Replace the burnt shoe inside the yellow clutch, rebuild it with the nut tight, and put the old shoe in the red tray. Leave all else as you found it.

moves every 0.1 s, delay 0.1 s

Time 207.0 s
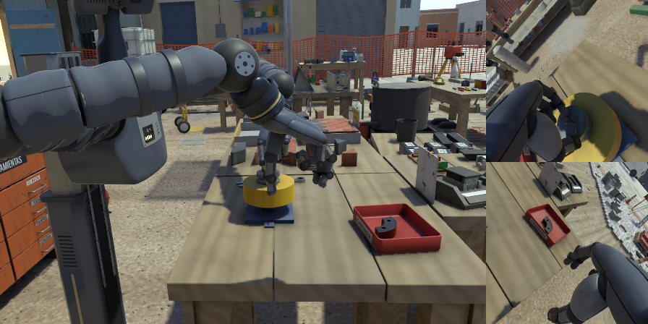C517 R520558401500600500593500537074t515503625i523591625m507592625r490540566l479539560e428519354 L512577477500600499526501596006t520468607i520440609m507455563r490457556l478458551e510524578

L502501500
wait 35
L501500500
hold
hold
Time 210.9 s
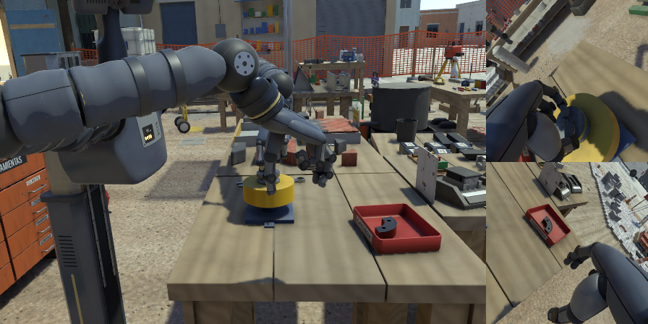C517 R520558401500600500593500537074t515503625i523591625m507592625r490540566l479539560e428519354 L511577477500600499527501596005t519468607i520441609m507455563r490457556l477458551e510524578

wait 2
L501500500
hold
L501500500
hold
L503500500t499494497i500506497
L504500500500499500500t500499500i500501500
R501500500500499500500 L505501499t500502500i500499500
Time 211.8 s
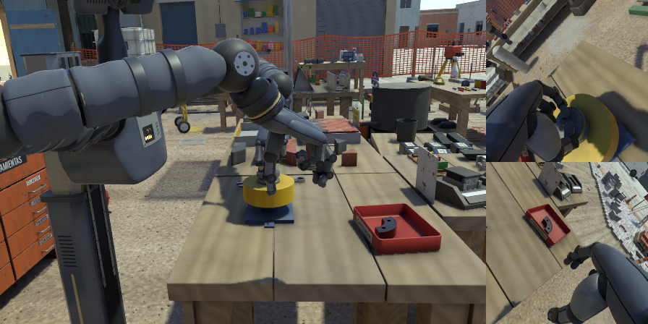C517 R520557401500600500593500537074t515503625i523591625m507592625r490540566l479539560e428519354 L511577477500600499526501596003t519467607i520442608m507455563r490457556l477458551e510524578

L505501499501500500500t500503500i500497500
L504495500501501500500t499504500i500496500
L502482501t499506500i500492500m500500502r500501501l500501501
L500474510499499500500t498505500i498491499m500501506r500501502l501502505
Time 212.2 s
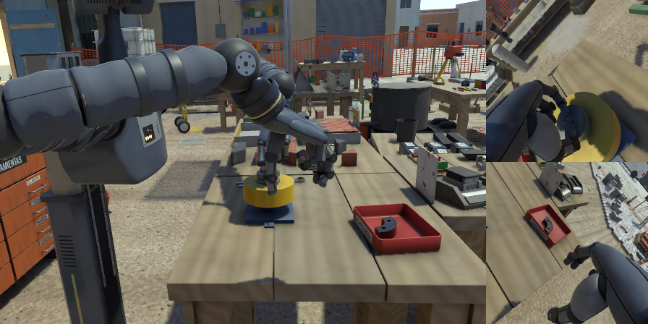C517 R520558401500600500593500538074t515503625i523591625m507592625r490540566l479539560e428519354 L512577477500600500526500596008t519470607i520439609m507455563r490457556l477458551e510523578

L500479530499495500500i497494499m500500506r500502506l501501503
L501488546499492501500m500500506r500501504l501501505e476496546
L502495553498491501500i499500500m500500505r500501506e469500551
L502499554499491500500m500501504r500501505l500500502
